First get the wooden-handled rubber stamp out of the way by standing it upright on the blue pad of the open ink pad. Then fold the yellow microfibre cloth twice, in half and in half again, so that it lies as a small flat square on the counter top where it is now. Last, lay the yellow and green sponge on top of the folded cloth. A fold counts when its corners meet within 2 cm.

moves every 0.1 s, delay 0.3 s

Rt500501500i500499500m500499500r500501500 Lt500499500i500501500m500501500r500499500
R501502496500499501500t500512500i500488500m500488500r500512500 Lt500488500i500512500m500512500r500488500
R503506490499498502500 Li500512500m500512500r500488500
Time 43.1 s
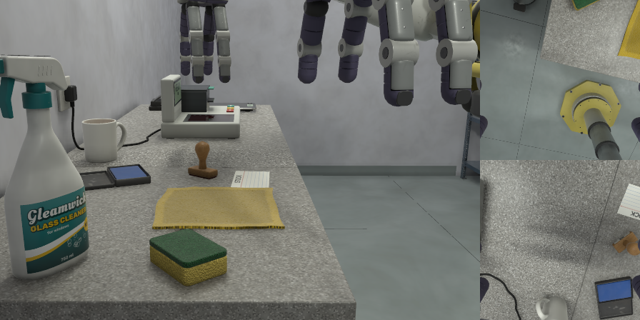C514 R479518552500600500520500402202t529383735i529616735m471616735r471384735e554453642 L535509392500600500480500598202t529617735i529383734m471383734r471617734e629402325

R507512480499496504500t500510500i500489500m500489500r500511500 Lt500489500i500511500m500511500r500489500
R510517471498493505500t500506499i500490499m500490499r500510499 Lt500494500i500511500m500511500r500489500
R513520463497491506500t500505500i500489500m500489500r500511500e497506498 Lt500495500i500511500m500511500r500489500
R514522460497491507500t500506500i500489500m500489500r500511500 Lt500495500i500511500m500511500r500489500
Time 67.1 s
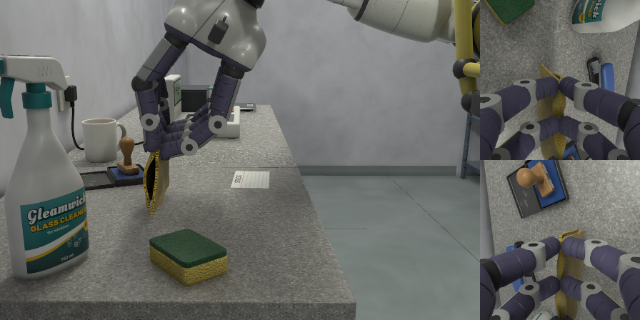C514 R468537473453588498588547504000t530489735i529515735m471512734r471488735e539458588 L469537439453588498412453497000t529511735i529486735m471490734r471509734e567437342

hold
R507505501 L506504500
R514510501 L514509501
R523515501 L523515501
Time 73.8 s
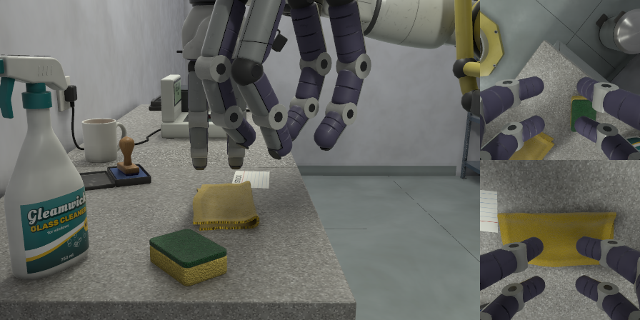C514 R490546456500600500503500400042t530466735i529534734m471534734r471466734e538472563 L511524386500600500420500440042t529534735i529466735m471466734r471534734e600442308

hold
R501508500 Lt500506500i500494500m500494500r500506500
R502515499500499500500 Lt500518500i500482500m500482500r500518500
R502524499500498499500 Lt500520500i500479500m500479500r500521500
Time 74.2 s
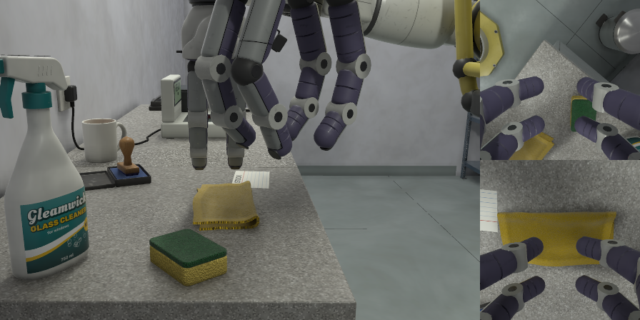C514 R490546456500600500503500400042t530466735i529534734m471534734r471466734e538472563 L511524386500600500420500440042t529534735i529466735m471466734r471534734e600442308

R501527499500498499500 Lr500516500
R502525499
R502520499e499508501 Lt500502500i500498500
R500515499
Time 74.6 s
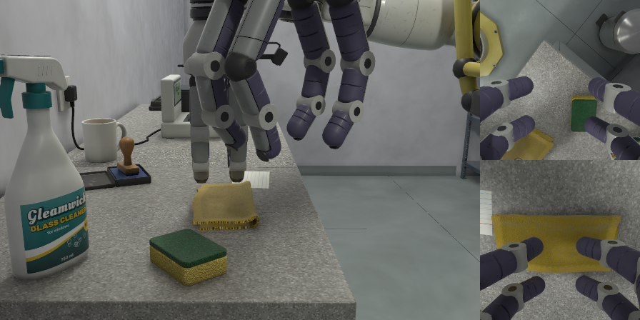C514 R490553455501600500505500400042t530466735i529534734m471534734r471466734e537476563 L511524386500600500420500440077t529552735i529449735m471449734r471551734e600442308

R500515500
R500514500
R500513501
R500508500
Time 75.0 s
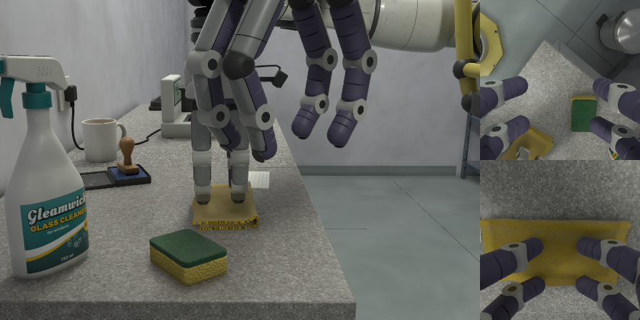C514 R491561455501600500506500400042t530466735i529534734m471534734r471466734e537480563 L511524386500600500420500440085t529555735i529445735m471445734r471555734e600443308

hold
Rm500500501
hold
Rt500505500i500496501m500496501r500504501
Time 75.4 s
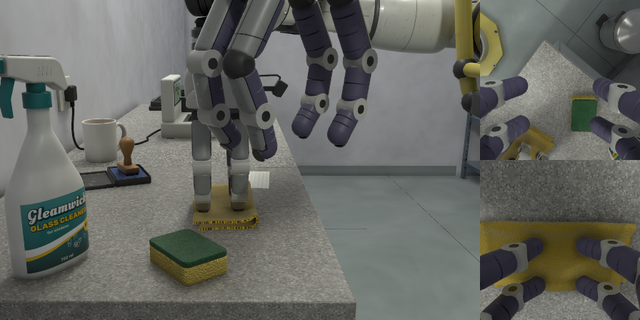C514 R491565455501600500506500400042t530467735i529534734m471534734r471466734e536483564 L511524386500600500420500440085t529555735i529445735m471445734r471555734e600443308

R500504500m500495500
Rt500505500i500496500m500495500
Rt500505500i500494500m500495500r500505500
Rt500505500i500494500m500495500r500505500
Rt500505500m500495500r500505500
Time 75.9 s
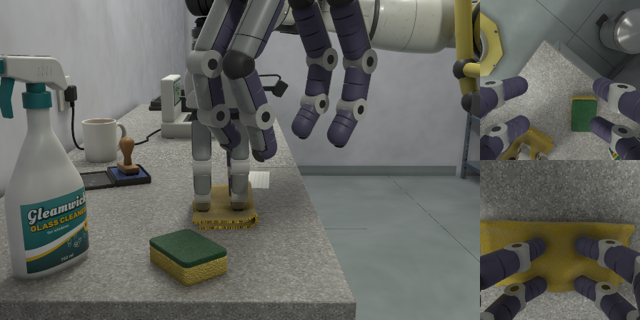C514 R491565455501600500506500400035t530471735i529531735m471531735r471469735e536483564 L511524386500600500420500440085t529555735i529445735m471445734r471555734e600443308

Rt500505500i500495500m500495500r500505500
Rt500505500i500495500m500496500r500505500
Rt500505500i500495500m500496500r500504500
Rt500505500i500495500m500496500r500504500
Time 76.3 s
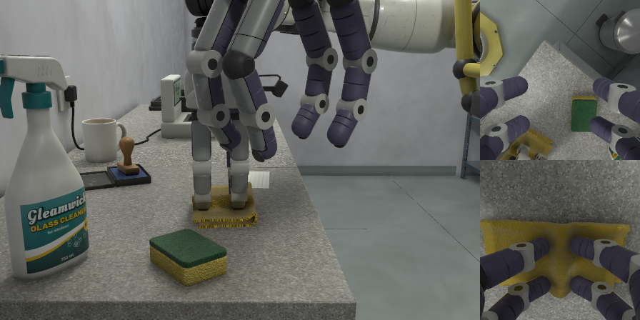C514 R491565455501600500506500400025t530476734i529526735m471526734r471474734e536483564 L511524386500600500420500440085t529555735i529445735m471445734r471555734e600443308

Rt500505500i500495500m500496500r500504500
Rt500505500i500495500m500496501
Rt500505500i500495500m500496501r500504501
Rt500505500i500494500m500496501
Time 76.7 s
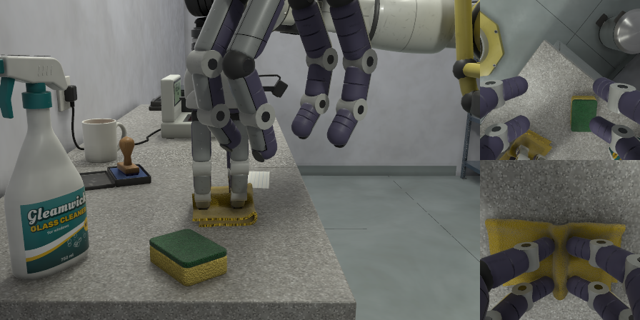C514 R491565455501600500506500400014t530481734i529521735m471521734r471479734e536483564 L511524386500600500420500440085t529555735i529445735m471445734r471555734e600443308

Rt500501500i500499500m500495500r500504501
R500504501i500499499m500494499r500506499
Rm500493499r500507499
Rt500506498i500491497m500492497r500508497
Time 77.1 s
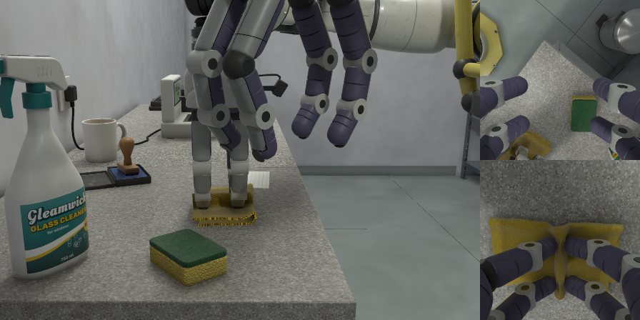C514 R491565455501600500506500400008t529485735i529518736m471518735r471482735e536483564 L511524386500600500420500440085t529555735i529445735m471445734r471555734e600443308

R500504500t500515494i500478491m500479491r500520491
Rt500523489i500466484m500468484r500532484
Rt500525488i500463482m500465482r500535482
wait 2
R500495498497500499500
R501485496494500499500
R500473493491500499500 L500500500
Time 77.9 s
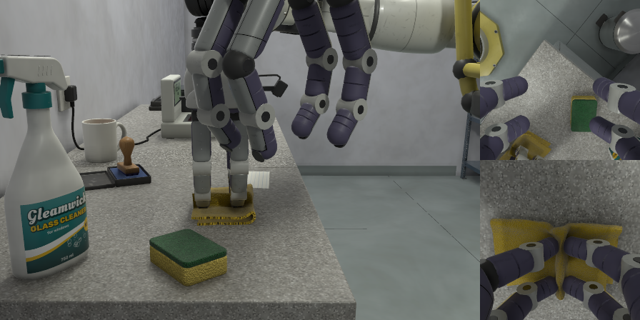C514 R491565455501600500506500400004t529487734i529517735m471515734r471485734e536483564 L511524386500600500420500440085t529555735i529445735m471445734r471555734e600443309

R501465488488499499500
R501463480486499499500e498494515
R502468475486500499500e499496511
R502471470486500499500
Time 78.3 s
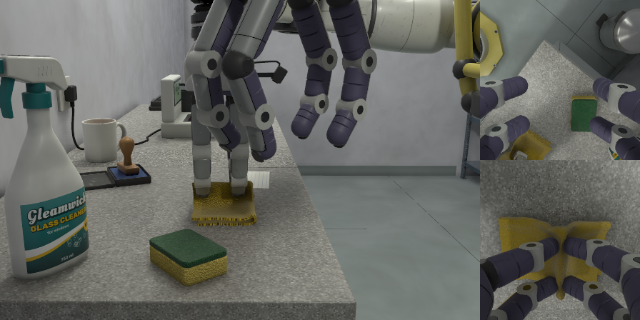C514 R491557452502600491506490401003t529488734i529517735m471515734r471485734e536482568 L511524386500600500420500440085t529555735i529445735m471445734r471555734e600443308

R502474469486500499500
R501481476488500499500
R501490487490500500500m500465482
R500502504493500500500 L500500500
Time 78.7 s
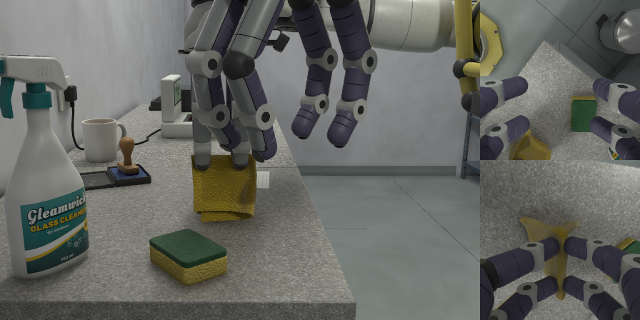C514 R492543441502596472506472404003t529488734i529517735m471515735r471486734e535480572 L511524386500600500420500440085t529555735i529445735m471445734r471555734e600442308

R499511517
R498519527e497513532
R497522531e498512534
R497522533
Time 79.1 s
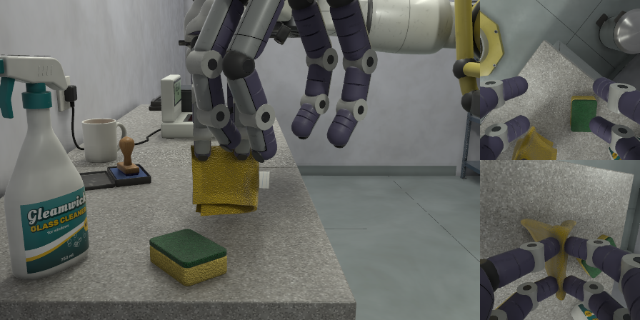C514 R492540437502592462506462408003t529489734i529518735m471515735r471486734e535483575 L511524386500600500420500440085t529555735i529445735m471445734r471555734e600442308

R497522533
R498523534
R498522532
R499521530
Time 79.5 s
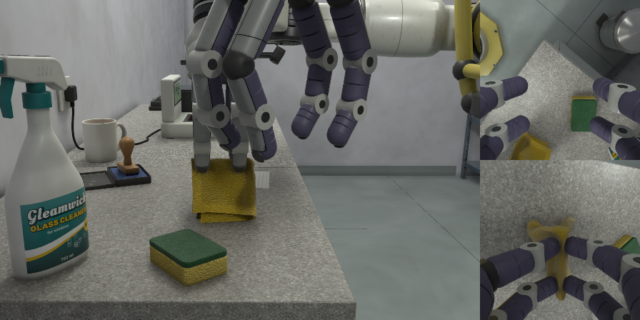C514 R491549450502592461506461408003t529489734i529518735m471515735r471486734e534489589 L511524386500600501420500440085t529555735i529445735m471445734r471555734e600443308

R499520526e503510523
R498517522e503507519
R498512516e502503513
R499506508e501501506
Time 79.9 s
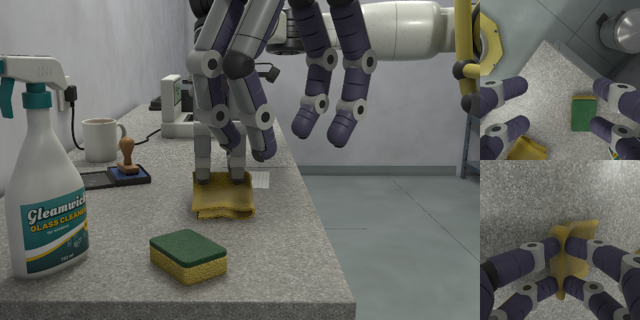C514 R490558463502592460506460408003t529489734i529518735m471515735r471486734e535496602 L511524386500600501420500440085t529555735i529445735m471445734r471555734e600443308

R500503503e500502500
Re500500499
hold
hold
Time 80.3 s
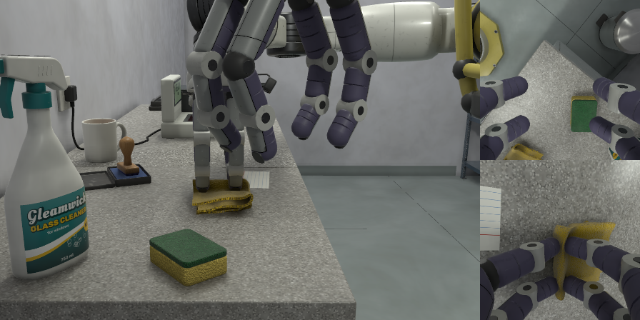C514 R490563468503592460506460408003t529489734i529518735m471515735r471486734e536498609 L511524386500600500420500440085t529555735i529445735m471445734r471555734e600443308

hold
hold
Rt500522489i500464482m500466482r500533484
Rt500514493i500473487m500475488r500523489
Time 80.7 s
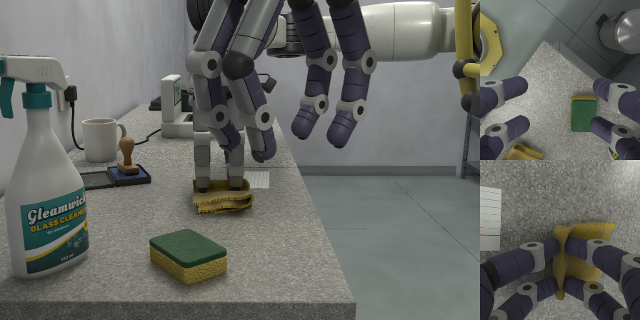C514 R490563468503592461506461408003t529489734i529518735m471515735r471486734e536498608 L510524386500600500420500440085t529555735i529445735m471445734r471555734e600443308

R500500500t500499498i500491495m500494496r500505497
Rt500489501i500505499m500507500r500492501
Rt500488501i500507500m500508500r500490501
Rt500489501i500508500m500508500r500490501
Rt500495500i500506500
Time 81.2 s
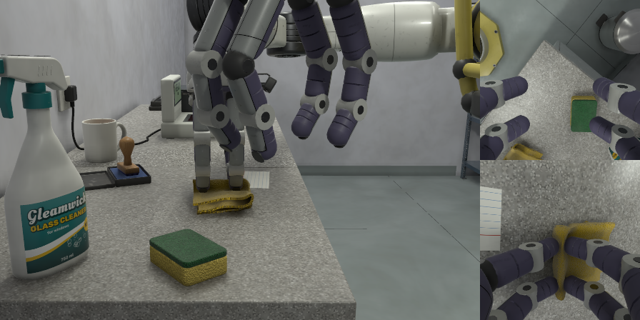C514 R490563468503592461506461408004t529487734i529517735m471516735r471486734e536498608 L511524386500600500420500440085t529555735i529445735m471445734r471555734e600443308

Rt500499500i500502500m500501500r500499500
Rt500502500i500500501
Ri500499500
Ri500499500
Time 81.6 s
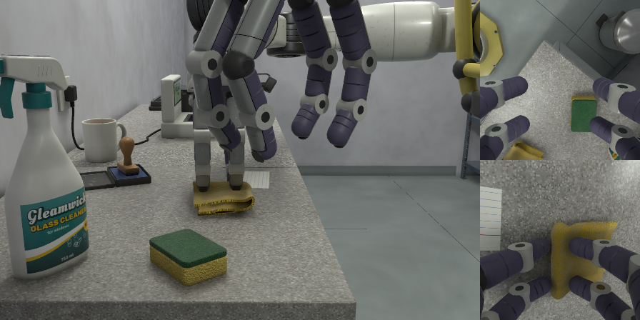C514 R490563468503592461506461408025t529474735i529525734m471525734r471475735e536498608 L511524386500600500420500440085t529555735i529445735m471445734r471555734e600443308

hold
R500499500 L499501500
R500491502 L494505503
R500480504 L486510506
R499466509 L476518510e479502512
R501459515 L468523513e472501518
R507461527501500500500 L463528515e471492525
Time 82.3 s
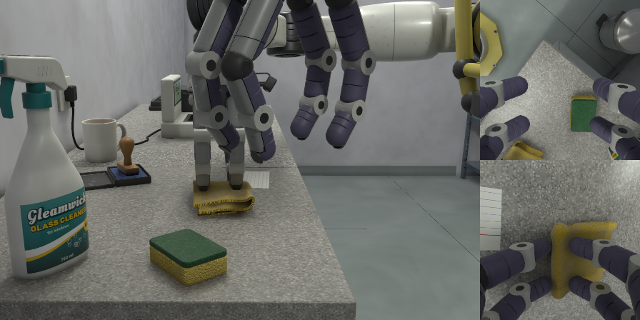C514 R490561469503592461506461408022t529476735i529524734m471524735r471476734e536497609 L510525386500600500420500440085t529555735i529445735m471445734r471555734e599443309

R513468538 L461529516e471491528
R517475546501500500500 L463527516e472499525
R518479549502500500500 L466525514e474505521
R518482549 L473519510e481506515
